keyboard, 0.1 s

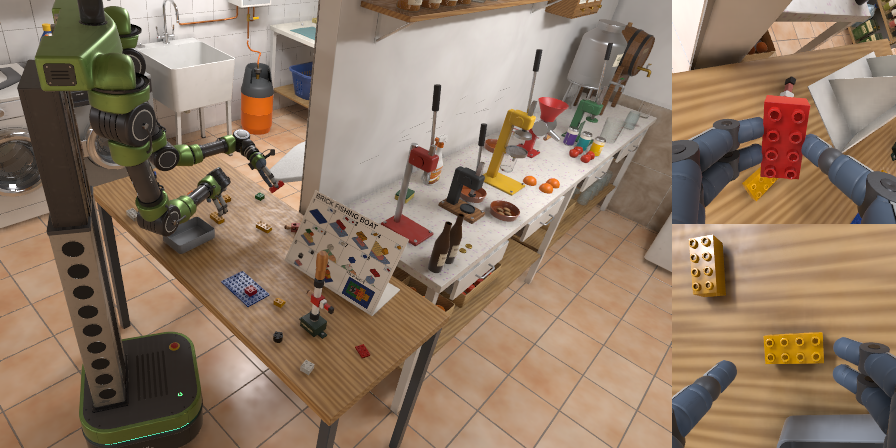R -361 1185 1711, 7 95 31, 72 17 -67, 75, tips 0 -46 145, 12 46 146, -12 46 147. L -126 1087 1769, 64 71 -28, 22 -53 -82, 25, tips 0 21 145, 12 -21 145, -12 -21 145. Base. Camera 1259, 7 58 81, 99 -12 0

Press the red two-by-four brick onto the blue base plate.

R> d1 f8 w2 k4 j1 L> x15
